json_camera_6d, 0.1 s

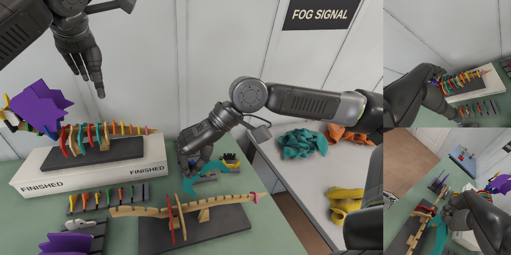R 3 107 438, -6 81 58, -97 9 -23, 0, tips 22 49 121, 25 56 126, 5 41 120, -10 43 56, -22 42 51. L -231 -108 438, -1 80 59, 46 53 -71, 96, tips 15 12 123, 21 -106 124, 4 -106 125, -13 -107 122, -28 -104 102. Base. Head -27 35. Camera 1418, 1 -80 -59
{"right": {"position": [0.003, 0.107, 0.438], "rotation": [0.240, 0.576, -0.782, -0.969, 0.089, -0.232], "gripper": 0.000, "thumb": [0.022, 0.049, 0.121], "index": [0.025, 0.056, 0.126], "middle": [0.005, 0.041, 0.120], "ring": [-0.010, 0.043, 0.056], "little": [-0.022, 0.042, 0.051]}, "left": {"position": [-0.231, -0.108, 0.438], "rotation": [0.889, -0.263, 0.376, 0.459, 0.533, -0.711], "gripper": 0.096, "thumb": [0.015, 0.012, 0.123], "index": [0.021, -0.106, 0.124], "middle": [0.004, -0.106, 0.125], "ring": [-0.013, -0.107, 0.122], "little": [-0.028, -0.104, 0.102]}, "base": [0.000, 0.000, 0.000], "head": [-0.474, 0.609]}

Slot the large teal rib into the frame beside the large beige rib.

{"right": {"position": [0.003, 0.107, 0.438], "rotation": [0.240, 0.576, -0.782, -0.969, 0.089, -0.232], "gripper": 0.000, "thumb": [0.018, 0.064, 0.114], "index": [0.021, 0.042, 0.120], "middle": [0.005, 0.040, 0.119], "ring": [-0.010, 0.043, 0.056], "little": [-0.021, 0.042, 0.051]}, "left": {"position": [-0.231, -0.108, 0.438], "rotation": [0.888, -0.263, 0.376, 0.459, 0.533, -0.711], "gripper": 0.096, "thumb": [0.015, 0.012, 0.123], "index": [0.021, -0.106, 0.124], "middle": [0.004, -0.106, 0.125], "ring": [-0.013, -0.107, 0.122], "little": [-0.028, -0.104, 0.102]}, "base": [0.000, 0.000, -0.003], "head": [-0.474, 0.609]}
